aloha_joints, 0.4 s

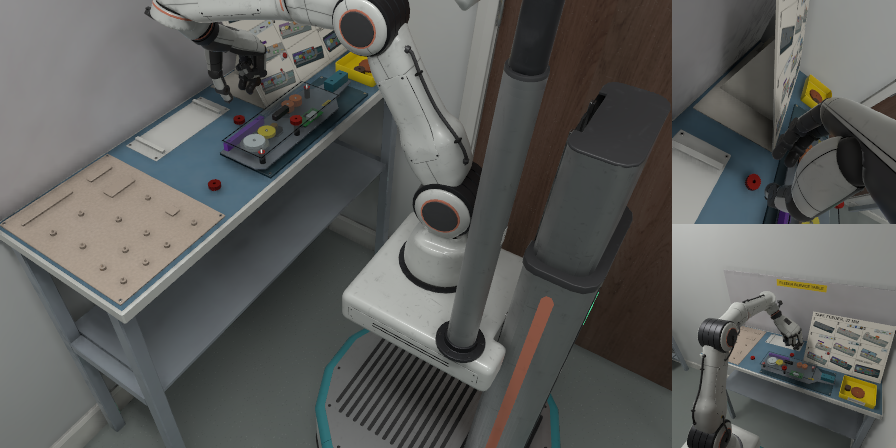R joints -6 24 82 -68 102 76, 648 -76 94, -1 0 -100, -9 -100 0, 35, tips 22 38 177, 34 94 178, 9 94 178, -14 57 94, -30 56 84. Torso joints 384. Base. Camera -232 810 872, 40 -59 -70, -83 -56 0
[-0.100, 0.414, 1.425, -1.189, 1.785, 1.321, 0.25, 0.022, 0.038, 0.177, 0.034, 0.094, 0.178, 0.009, 0.094, 0.178, -0.014, 0.057, 0.094, -0.030, 0.056, 0.084, 0.384, 0.000, 0.000, 0.000]

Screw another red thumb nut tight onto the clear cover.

[-0.102, 0.423, 1.519, -1.139, 1.594, 1.408, 0.25, 0.022, 0.039, 0.177, 0.034, 0.095, 0.178, 0.009, 0.094, 0.178, -0.014, 0.057, 0.093, -0.031, 0.056, 0.084, 0.384, 0.000, 0.000, 0.000]
